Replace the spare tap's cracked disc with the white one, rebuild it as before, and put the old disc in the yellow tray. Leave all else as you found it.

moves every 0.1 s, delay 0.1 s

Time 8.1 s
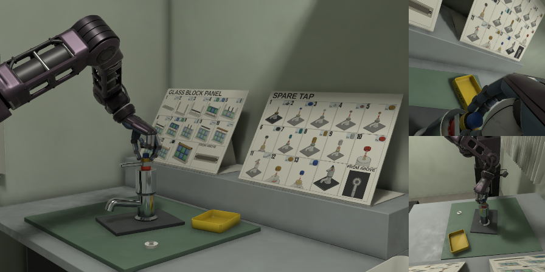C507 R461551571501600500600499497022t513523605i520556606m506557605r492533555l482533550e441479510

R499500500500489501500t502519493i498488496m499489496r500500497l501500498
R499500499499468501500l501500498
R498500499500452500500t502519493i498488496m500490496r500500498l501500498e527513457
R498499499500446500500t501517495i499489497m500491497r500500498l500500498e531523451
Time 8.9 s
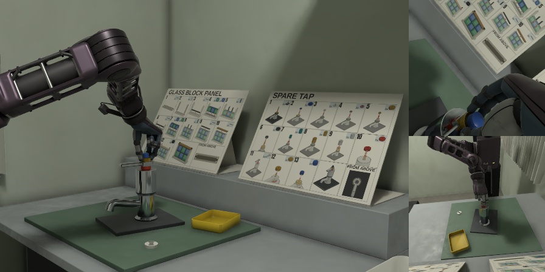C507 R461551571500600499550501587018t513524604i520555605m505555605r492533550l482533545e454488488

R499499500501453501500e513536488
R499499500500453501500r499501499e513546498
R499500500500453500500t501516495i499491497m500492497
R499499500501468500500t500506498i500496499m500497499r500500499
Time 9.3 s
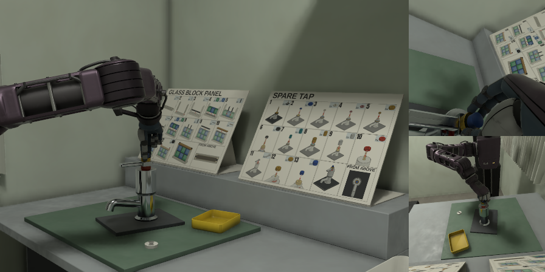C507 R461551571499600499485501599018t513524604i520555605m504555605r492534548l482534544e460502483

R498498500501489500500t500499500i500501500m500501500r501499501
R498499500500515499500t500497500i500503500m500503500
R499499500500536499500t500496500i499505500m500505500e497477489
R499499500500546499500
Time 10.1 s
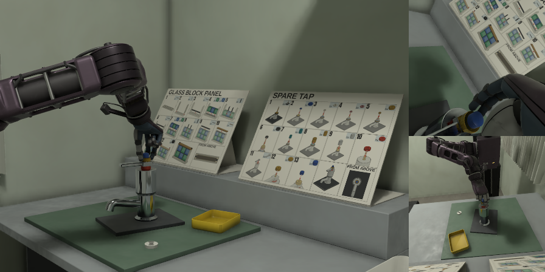C507 R461551571500600499548501588030t513519604i520560605m504560605r492533551l482533545e458494484

R499499501501555499500r500500502l500500502
R498500501500555499500r500500502l500500501e477476544
R498500501500554500500l500500501e465467551
R498499501500545499500t500504500i500495500m500495500r500501502l500500502e464471545
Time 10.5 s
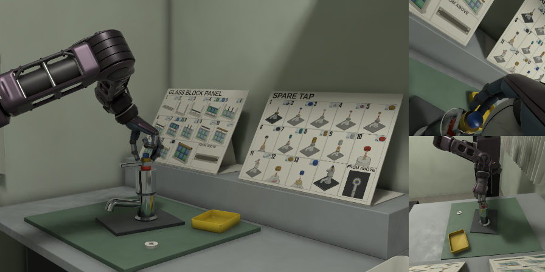C507 R461551571499600500596501528031t513518604i520561605m505561605r492533553l482533548e451487498

R498499500500525499500r500501502
Rt500504500i500495500m500495500
Rt500503500i500499500m500501500
Rt500503500i500501500m500501500
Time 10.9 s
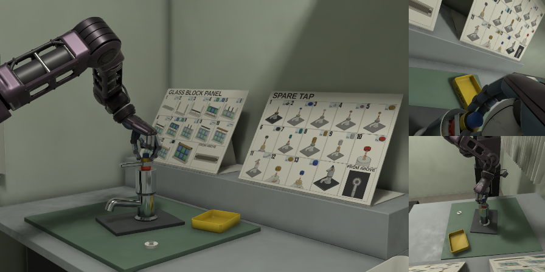C507 R461551571500600500600500497023t513522604i520556605m505557605r492534555l482533550e442480509

Rt500502500i499498500m500498500
Rt500507498i499493498m500494498r500500498l501500499
Rm500494498l501500498
R499500500500498500500t501509498i499492498m500494498r500500497
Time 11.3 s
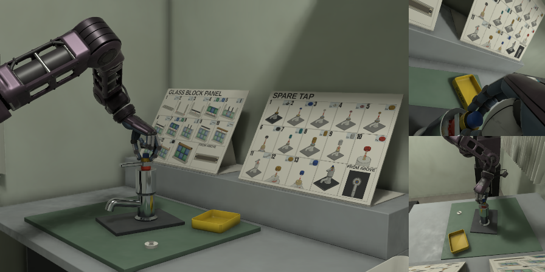C507 R461551571500600500600500497021t513523604i520556605m505556605r492534555l482533549e442480509

R498499500500481500500t501512497i499492498m500494498l501500498e506497486
R498499500500460500500t501513496r500500498l500500498
R498499500500448501500r500500498e528516454
R498499499500446501500t501514496i499492498m499493498r500500498l500500498e531528452
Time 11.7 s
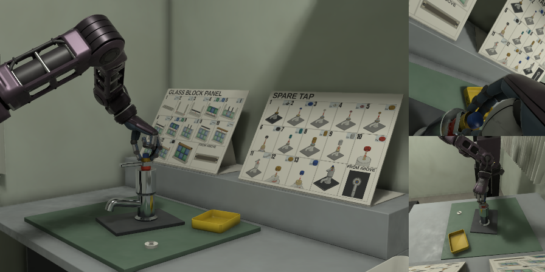C507 R461551571500600500594500534019t513524604i520555605m506556605r492534552l483533547e445479503

R499499499500446500500t502515495i498490497m499491497r500500498
R498499500500446499500t502517494i498489496r500500498l500501498
R498499500500449500500r500500498
R499499500501453501500r500501498
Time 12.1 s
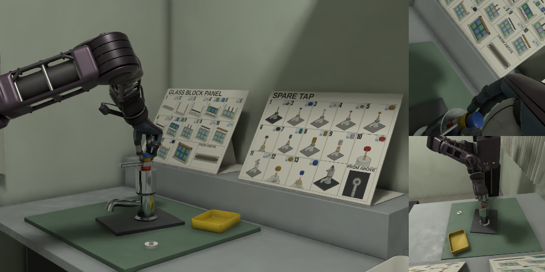C507 R461551571500600499543501590019t512525604i520555605m505555605r492534549l482533545e455489486

R499499500501454500500l500501499e513541492
R499499500500452500500
R499499500500457500500t501511497i499494499m500495498
R498498500501475500500t500502500i500499500m500499500l500499500
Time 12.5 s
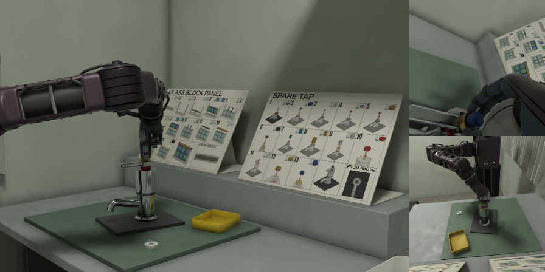C507 R461551571499600499479501598019t513524604i520555605m505555605r492535548l482535543e460503483

R498498500501499499500t500498500i500502500m500502500l500499501
R498499500499524499500t500497500i500504500m500504500
R498499500499541499500t500497500i500504500m500504500
R498499500500548500500
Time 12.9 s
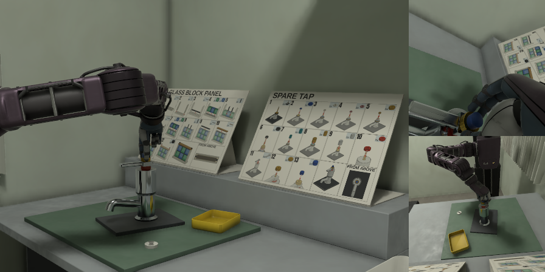C507 R461551571500600499488501599025t512521604i520558605m505558605r492535548l482534544e460505483

R498499500501548500500t500498500m500502500r500500502l500500501
R498500501500549500500t500498500i500501500r500499503e491476515
R499500501500552500500m501501500l501499504
R499499501500555499500r500500505
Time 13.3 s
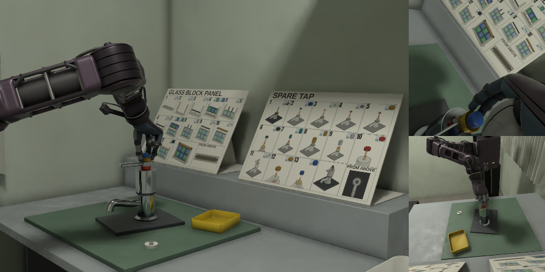C507 R461551571499600499555501584029t512519604i520560605m505561605r492534550l482533545e458494484

R498499501500555499500e482480541
R498499501500554500500l500500502e470468548
R498499501500553500500t500503500i500497500m500496500r499500502l500500502e460464552
R498498500500538499500t500504500i500495500m500495500e468476538
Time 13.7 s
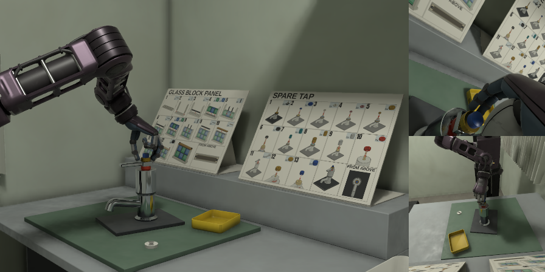C507 R461551571499600500598501521030t512518604i520560605m505561605r492534554l482533549e450485500

R499499500500517499500m500495500r500500501
Rt500503500i500495500m500499500
R499501499t500503501i499500500m500501500
Rt501504499i499498499m500497499
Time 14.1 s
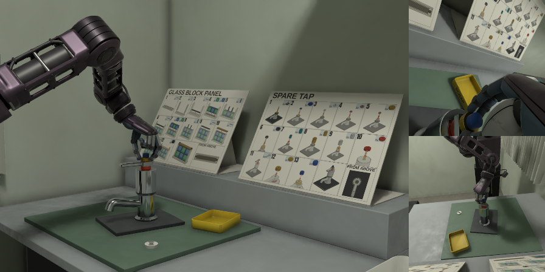C507 R461551571500600500600500497023t512521604i521556606m506557605r492534556l482533550e442479510

Rt501512496i499494498m499493497r500500498l500500498
Rt502519494i499489497m499489496
Rt501518494r500500497l501500498
R498499500500492500500t501518494i498489497l501501498
R499499500500472500500r500500498
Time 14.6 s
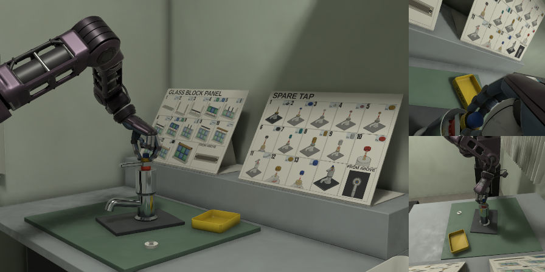C507 R461552571500600500600500497019t513524604i520555605m505555605r492534553l482533548e442479510

R498499499500455500500t501518494r500500498l500500498e524509461
R498499499500447500500r500500498l500500498e531522452
R499500499500446500500
R499499500500446500500r500500498l500500498
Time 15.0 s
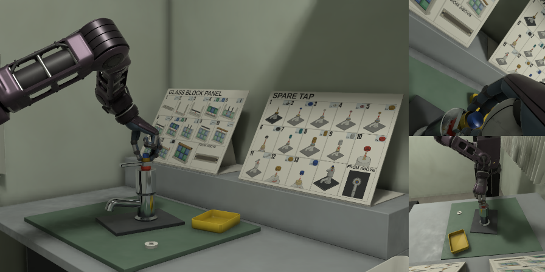C507 R461552571500600499587501550019t514524604i520555605m504555605r492534551l483533546e450483496

R498499500500447500500
R499499500501450501500t499518494r500500498l500501498
R499499500501453501500e513533486
R499499500500453500500e513544496
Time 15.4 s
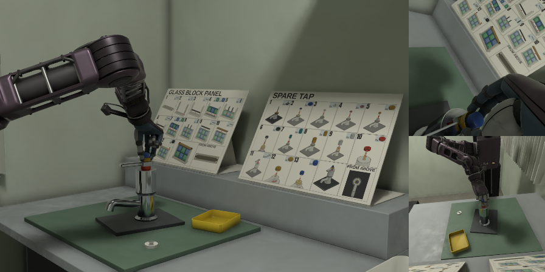C507 R461551571500600499530501596019t513524604i520555605m504555605r492534549l482533544e457492484

R499500500500452499500t500516495i499490497m500492497r500501499
R499499500501465500500t500508498i500496499m500496499
R498498500501484500500t500499500i500501500m500501500r500500501
R498498500500510499500t500498500i499503500m500503500r500499501
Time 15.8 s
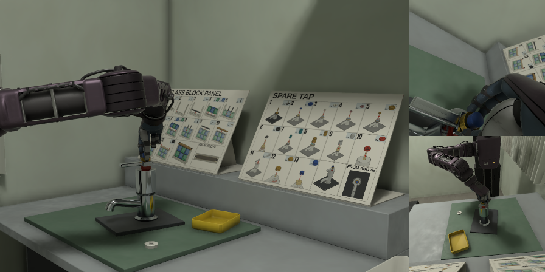C507 R461551571499600500469500595019t512524604i520555605m504555605r492535548l482534543e460507485

R498499500499533499500t500496500i499505500m500505500
R498499500500545499500
R498499500500547500500m500502500r500500501l500500501e492468499
R498499501500548500500t500498500r500500503l500499503
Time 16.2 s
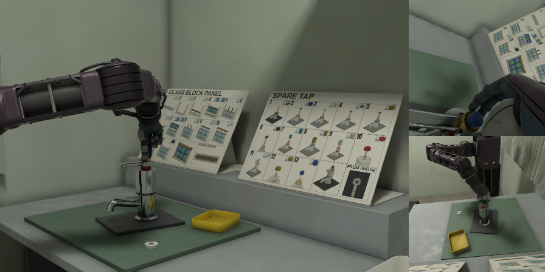C507 R461551571500600499504501600028t512520604i520560605m504559605r492534549l482534543e460501482

R498499501500551500500m501501500
R498499501500554500500r500499503l500499504
R499499501500555500500r499501503e488486535
R499500501500555499500r499501503l500500503e478476544
